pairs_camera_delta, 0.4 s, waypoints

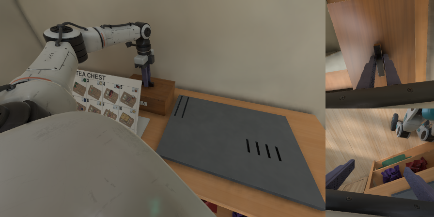R 366 324 -6, 0 72 69, -66 -52 54, 128. L -87 -142 730, 0 72 69, 33 -66 68, 21. Base. Head 49 44. Camera 531, 0 -72 -69

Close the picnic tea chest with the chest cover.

R: position x=+0 y=+0 z=+0 | L: position x=+0 y=-18 z=-19 rotation rx=+0.0 ry=-0.1 rz=+0.0 grip=+40 | base forward=+0 left=+0 turn_left=+0.0
